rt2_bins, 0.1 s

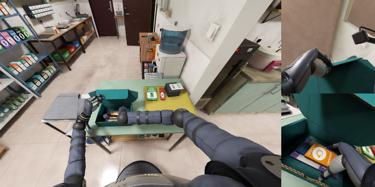R 506 96 816, 7 20 -98, 99 -10 5, 96, tips 16 -13 122, 24 106 124, 6 107 125, -10 40 66, -22 39 60. L 552 193 1000, 70 -71 -5, -8 0 -100, 2, tips 11 -40 123, 23 -53 125, 8 -62 129, -10 -43 56, -22 -42 51. Base. Head -8 48. Camera 124 -11 1488, 67 -9 -74, -13 -99 0

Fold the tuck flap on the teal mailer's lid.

0 128 128 128 128 128 128 0 128 128 128 128 128 128 128 128 128 128 128 128 128 128 128 128 128 128 127 128 128 255 128 128 128 128 128 128 128 128 128 128 128 128 128 128 128 128 128 128 128 128
